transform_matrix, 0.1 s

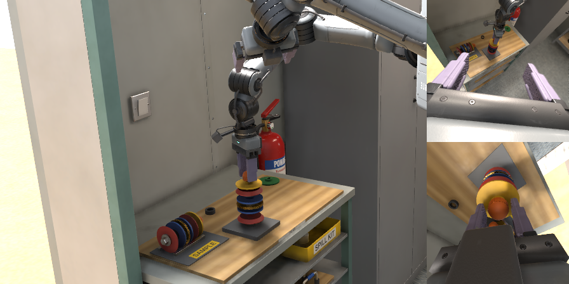R 512 -324 191, 0 0 -100, -30 95 0, 44. L 537 118 613, -3 -84 -54, -100 -2 9, 94. Base. Camera 773 1344 835, -9 -95 -30, -99 12 -7
right matrix: -0.953 -0.304 -0.002 0.512 -0.304 0.953 -0.001 -0.324 0.002 0.000 -1.000 0.191; gripper: 0.044
left matrix: 0.087 -0.996 -0.027 0.537 -0.541 -0.024 -0.841 0.118 0.837 0.088 -0.541 0.613; gripper: 0.094
base: 0.000 0.000 0.000

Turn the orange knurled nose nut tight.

right matrix: -0.729 -0.684 -0.001 0.513 -0.684 0.729 -0.002 -0.324 0.002 0.000 -1.000 0.192
